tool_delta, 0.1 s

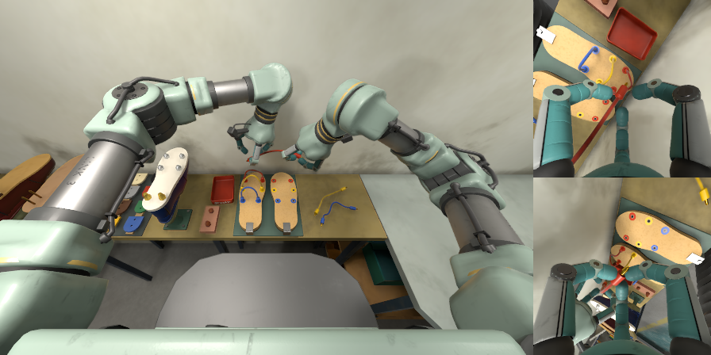R 90 362 391, -27 87 40, -28 33 -90, 13, tips 0 -16 131, 11 7 132, -13 7 132. L -51 399 439, -30 95 1, -86 -28 44, 30, tips 0 23 133, 20 -11 132, -20 -11 132. Base. Head 0 49. Camera 581, 0 75 66, 100 0 0

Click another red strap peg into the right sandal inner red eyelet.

R500500500500500500487t500505497i499496499m500497499 L501491505500500500501t500500500i501500500m500500500 B500500500
